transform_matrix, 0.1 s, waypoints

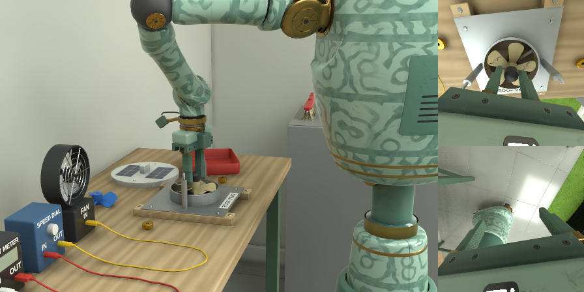R 372 -293 -9, 0 0 -100, 0 -100 0, 110. L 197 445 83, -1 0 -100, 66 -75 0, 36. Base. Camera -1179 735 545, 93 -24 -27, -25 -97 -1
right matrix: 1.000 0.000 0.000 0.372 0.000 -1.000 0.001 -0.293 0.000 -0.001 -1.000 -0.009; gripper: 0.110
left matrix: 0.749 0.663 -0.005 0.197 0.663 -0.749 -0.003 0.445 -0.006 -0.001 -1.000 0.083; gripper: 0.036
base: 0.000 0.000 0.000

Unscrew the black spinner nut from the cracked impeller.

left matrix: 1.000 -0.012 -0.004 0.197 -0.012 -1.000 -0.004 0.444 -0.004 0.004 -1.000 0.083
